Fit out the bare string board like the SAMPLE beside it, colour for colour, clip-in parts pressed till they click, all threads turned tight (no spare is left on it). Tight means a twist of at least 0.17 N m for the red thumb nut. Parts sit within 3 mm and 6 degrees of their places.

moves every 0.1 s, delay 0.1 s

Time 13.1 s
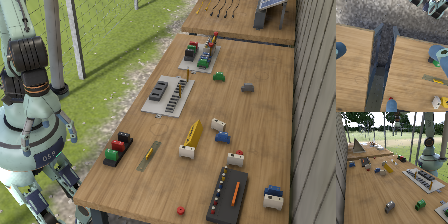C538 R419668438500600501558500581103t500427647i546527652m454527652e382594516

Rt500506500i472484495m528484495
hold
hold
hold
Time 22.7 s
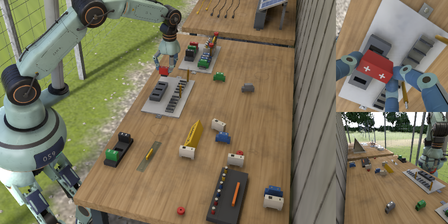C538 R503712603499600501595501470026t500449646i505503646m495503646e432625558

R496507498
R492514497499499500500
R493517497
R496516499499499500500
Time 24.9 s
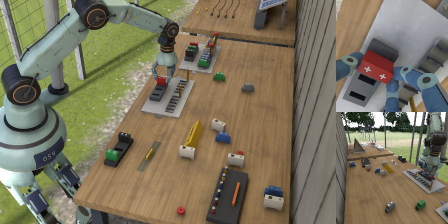C538 R500725602498600500596502471025t500450646i505504646m495503646e434627559

R500514500
R500517500
R500519500
R501519500i465479463m535479463
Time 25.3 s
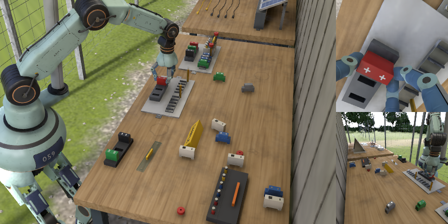C538 R500726602498600501596503471025t500450645i505504646m496504646e435627559

R501517500
R500513500
R500509500
R500505500
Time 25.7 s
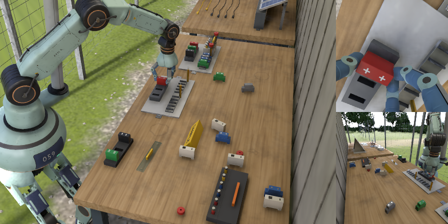C538 R500726602497600501596503471025t500450645i504504645m496504645e435628559

R501503500
R501503500
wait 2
Rt500490501i494496494m506496494
Rt500480499i509504501m491504501
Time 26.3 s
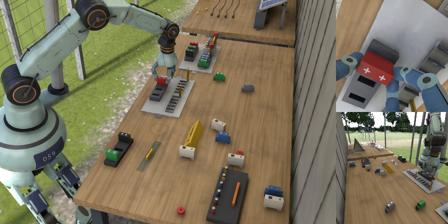C538 R500726602498600501596503471025t500450645i505504645m495503646e434627559

R500503500t500477497
Rt500482498
Rt500499501
Rt500507503
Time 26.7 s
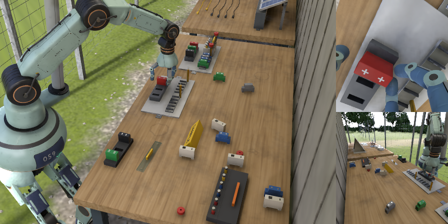C538 R500727602498600500596502471053t500426644i513507646m487507646e434627559

hold
hold
hold
R501498500
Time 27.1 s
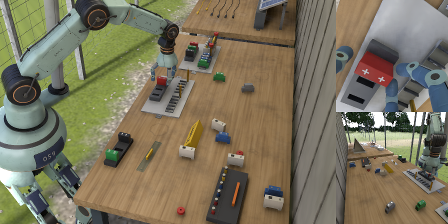C538 R500726602498600500596502471048t500434647i513507647m487507647e434627559

R502495499
R501489498
R500482496
R497474483
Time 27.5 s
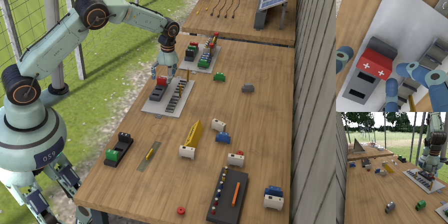C538 R500722601498600500596502471048t500434647i513507647m487507647e433625558

R495470467
R492480451
R491494443500501500500
R490501440
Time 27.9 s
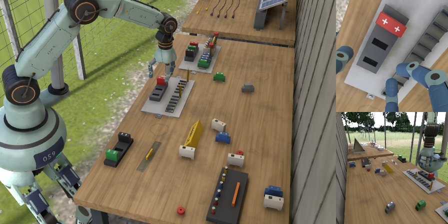C538 R497714582499600501595501470048t500434647i513507647m487507647e426615546

R488501439
R487501440499501500500
R486502441
R485502441499501500500
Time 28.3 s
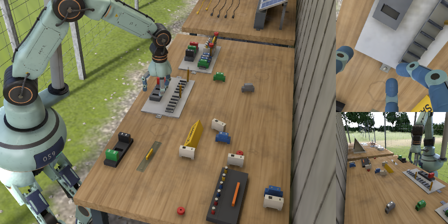C538 R491714555499600501595501469048t500434647i513507647m487507647e419608534

R484501441499501500500
R482501441499501500500
R479502442
R478502444499501500500
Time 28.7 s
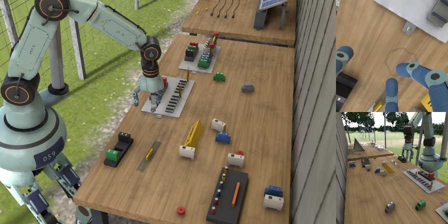C538 R482715530500600501595501468048t500434647i513507647m487507647e410603524

R476501444
R473501445499501500500
R470501445
R469502446499501500500
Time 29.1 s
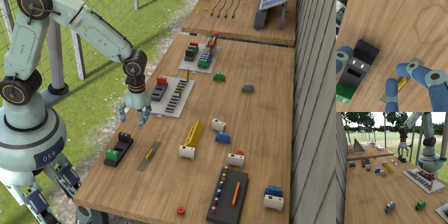C538 R470715506500600501594500467048t500434647i513507647m487507647e402600518

R470502448499501501500
R473501453499501501500
R476501459
R483501470
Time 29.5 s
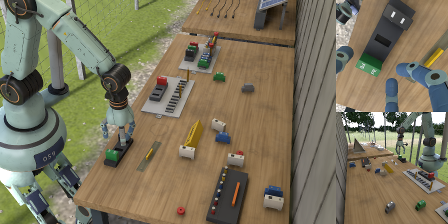C538 R457716484500600501594500466048t500434647i513507647m487507647e396599514

R489501482
R495500492
hold
hold
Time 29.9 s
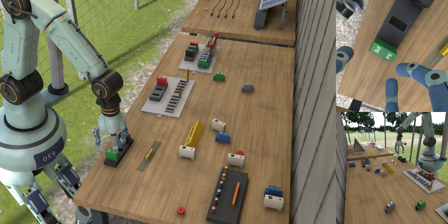C538 R455716481500600501594500466048t500434647i513507647m487507647e395599513

hold
R501506501t500499500
R503513503
R504520505500501500500
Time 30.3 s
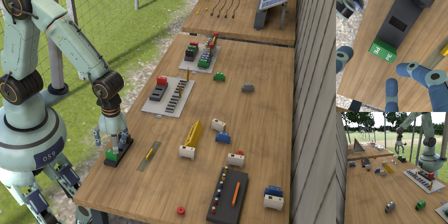C538 R455719481499600500594501466049t500434647i513507647m487507647e397599513

R503523505
R502519503
R501513501
R500507500
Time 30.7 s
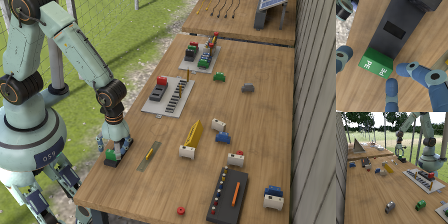C538 R456727483499600500594501465049t500434647i513507647m487507647e402602510

hold
R500500500
hold
Rt500512500i496498500m504498500
hold
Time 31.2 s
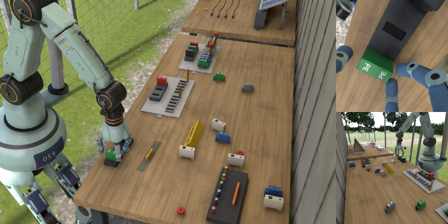C538 R456727483500600500594501465046t500436647i513507647m487507647e402602510

Rt500511500i496498500m505498500
Rt500506500i495498500m505498500
Rt500505500i495498500m505497500
Rt500500499i495497500m505497500
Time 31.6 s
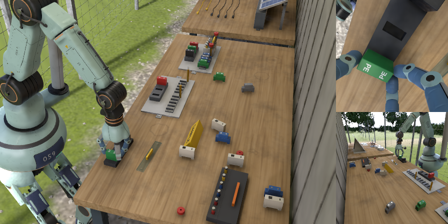C538 R456727483500600500594501465031t500447647i507505647m493505647e402602510

Rt500504499i496497497m504497497
Rt500513499i486491490m514492490
Rt500523497i478487481m522487481
Rt500525496i476486479m525486479
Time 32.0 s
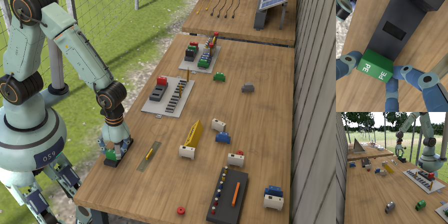C538 R456728483500600500594501465027t500448646i506503646m495503646e402602510

Rt500525495i475486480m525486480
hold
Rt500525496
hold
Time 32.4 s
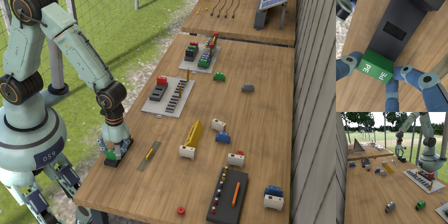C538 R456728483500600500594501465026t500449646i505503645m495503645e402602510

R500499500
R500497500
R500495500
R500493500
R500492500
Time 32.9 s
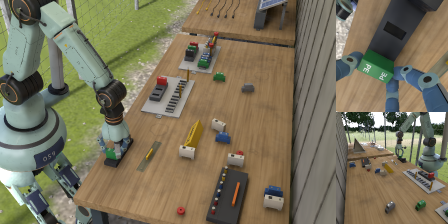C538 R456725483500600500594500465026t500449646i505504645m495504646e401601511

R500492500
R500492500
R501493500
hold
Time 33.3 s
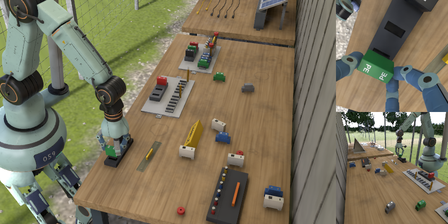C538 R456722483500600500594500465026t500449646i505504645m495504646e399600512

R500499500
hold
hold
R501493503
R503485509
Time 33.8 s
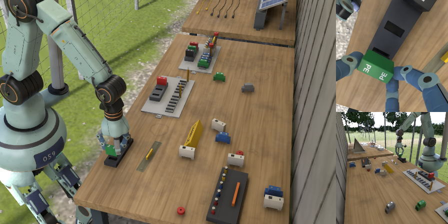C538 R457720484500600500594501465026t500449646i505504645m495504646e399600512

R508480524
R514480540
R518485550
R519490554500499500500
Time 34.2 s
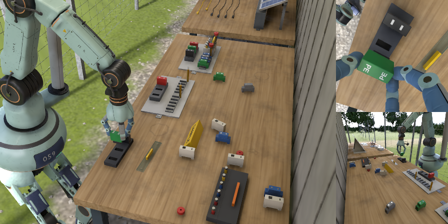C538 R462713498499600500594500465026t500449646i505504645m495504646e396598518

R520494555
R520497556501499501500
R520499558
R521501558501499500500
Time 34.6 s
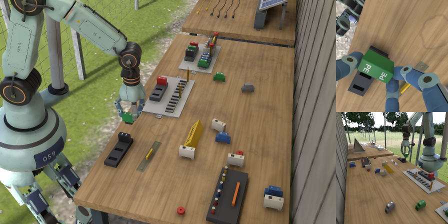C538 R472711526498600499594501466026t500449646i505504645m495504646e400599522

R521502557501499500500
R520502557501499501500
R520503557501499501500
R520504557
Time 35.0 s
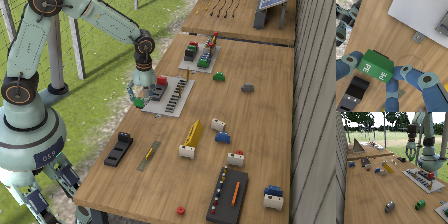C538 R480712547497600499595502468026t500449646i505504645m495504646e410603530

R520504556501499500500
R520504556
R520506557501499500500
R520508555501499500500
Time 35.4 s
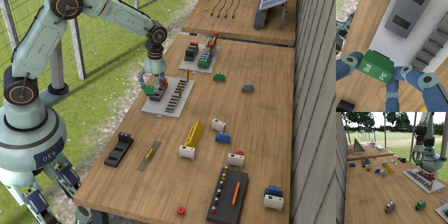C538 R489714572497600499595503469026t500449646i505504645m495504646e421610541

R518509549
R515510542
R510511528
R505510514
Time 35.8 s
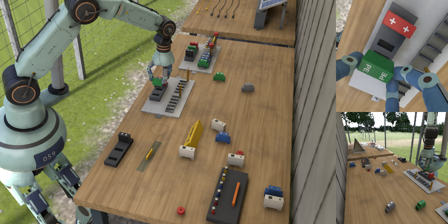C538 R496718589496600499595503469026t500449646i505504645m495504646e429619551

R502506505
hold
R500500500
hold
hold
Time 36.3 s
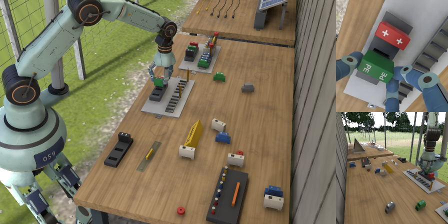C538 R497720591497600499595503469026t500449646i505504645m495504646e430620552

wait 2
R499501500500499500500t500534491i467481468m533481468
R499503500500498499500t500537490i465480465m535479465
R500504500t500538489i465479463m535479463
R500505500
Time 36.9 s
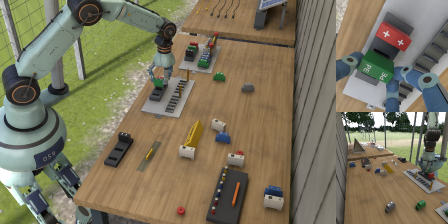C538 R497721591498600499596502471025t500450646i505504645m495504645e430620552

R500506499
R500506499
R500506500
R500507500
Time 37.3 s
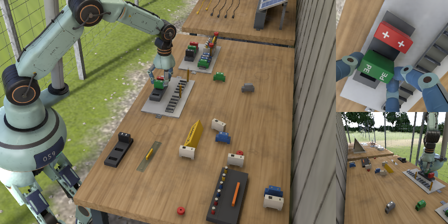C538 R496723591498600499596502471025t500450646i505504645m495504645e431621552

R500508500
R500508500
R500510500
R500514500
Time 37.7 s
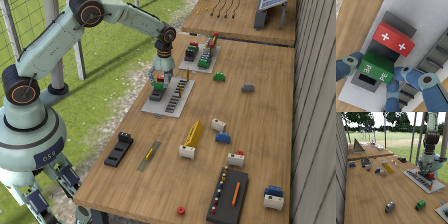C538 R496725591498600500596502471025t500450646i505504645m495504645e431622553

R500516500i465479464
R500519500
R500519500
R500517500m535479464
